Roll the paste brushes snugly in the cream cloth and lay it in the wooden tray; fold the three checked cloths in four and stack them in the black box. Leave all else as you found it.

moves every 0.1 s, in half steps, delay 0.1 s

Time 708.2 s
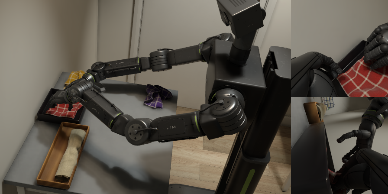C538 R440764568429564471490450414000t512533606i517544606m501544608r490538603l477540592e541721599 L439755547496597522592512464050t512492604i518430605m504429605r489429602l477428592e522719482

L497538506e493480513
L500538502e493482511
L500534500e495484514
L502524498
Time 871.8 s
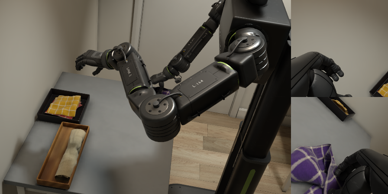C538 R539770601496600495400496500025t512520604i518559605m503558605r490559602l476561592e604672633 L470683516471592527586537466035t513485604i518437605m503437605r489436602l477435592e527650424

Rt501501500
hold
R500502500
hold
Ri500499500
R502500498i500499500r500496500l500496500
Rt500508498i500496499m500498499r500495500l500494500
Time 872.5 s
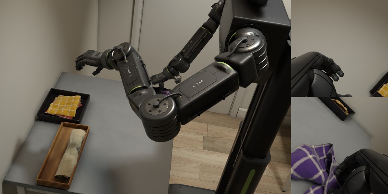C538 R538770601496600495400496500025t513521604i518559605m503558605r490559602l476561592e604672633 L470683516471592527586537466035t513485604i518437605m503437605r489436602l477435592e527650424

R504502498t501516496i500492498m500496499r500495500
Rt501519494i500490497m500495498
Rm500495499r500498500l501498500
Rt500506499i500497500r500497500l501497500
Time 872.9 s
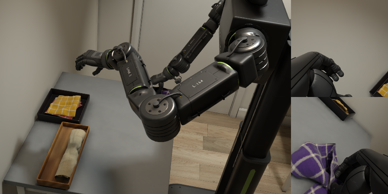C538 R539771601496600495400496500006t514534601i518551603m503554604r490553602l476555592e604672633 L470683516471592527586537466035t513485604i518437605m503437605r489436602l477435592e527650424

Rt499497502i500501501
R500502498t499494503m500499501r500497500l500497500
Rt499494503i500501501r500497500l500497500
Rt499494502i500502501
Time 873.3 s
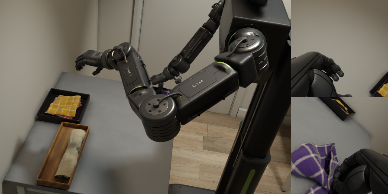C538 R539771601496600495400496500000t514537601i518549603m503551604r490551602l477552592e605672632 L470683516471592527586537466035t513485604i518437605m503437605r489436602l477435592e527650424

Rr500497500l500498500
R502500500t500497501l500498500
Rt500497501i500501501
hold
R502502498t500497501
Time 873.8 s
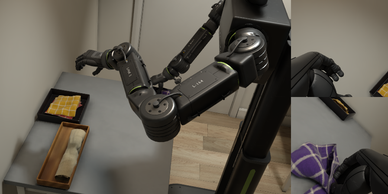C538 R539771601496600495400496500008t513530603i518552605m503551605r490547603l477548592e604673632 L470683516471592527586537466035t513485604i518437605m503437605r489436602l477435592e527650424

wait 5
Ri500501500m500500501
R504502500t499497501m500501501r500503500l500503500
Rr500504500l500505500
Rr500505500l500505500
R504502498t500501500i500499500m500499500r500499500l500499500
R506502499t501508497i500495498m500498499r500496500l500496500
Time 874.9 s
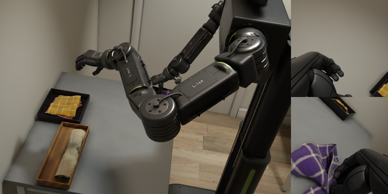C538 R539771601496600495400496500009t513530604i518552605m503551605r490551603l477553592e605673632 L470683516471592527586537466035t513485604i518437605m503437605r489436602l477435592e527650424

Rt501515494i500492497m500495498
Rt501516493i499492497
Rt501511496l500499500
Rt501507497
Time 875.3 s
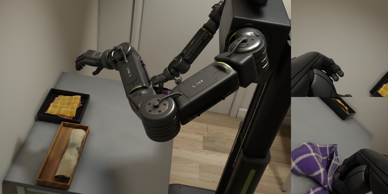C538 R539772601496600495400496500000t513540600i518547603m503547603r490547603l477549592e605673632 L470683516471592527586537466035t513485604i518437605m503437605r489436602l477435592e527650424

R502502500t502507497i500494498m500498500r500499500l500499500
Rt502507497i500493498l500499500
Rm500498500r500498500l500499500
Rt502508497m500498500l500499500
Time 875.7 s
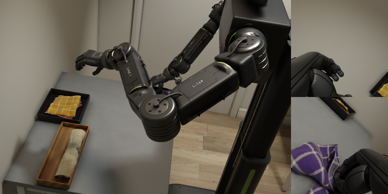C538 R539772601496600495400496500000t513541600i517547604m503546603r490545603l477547592e605673632 L470683516471592527586537466035t513485604i518437605m503437605r489436602l477435592e527650424

Ri500493498l500498500
R504502498t502507498r500499500
Rt502508496i500492497m501497499r500498500
Rt502509496i499491497l500499500
Rt502510495
R504502498
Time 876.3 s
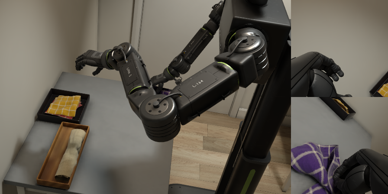C538 R539772601496600495400496500000t513541601i517547604m504545603r490543603l477545592e605673632 L470683516471592527586537466035t513485604i518437605m503437605r489436602l477435592e527650424

Rl500499500
hold
R504502500m500497499
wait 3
R502498500
R504494500
R504488500
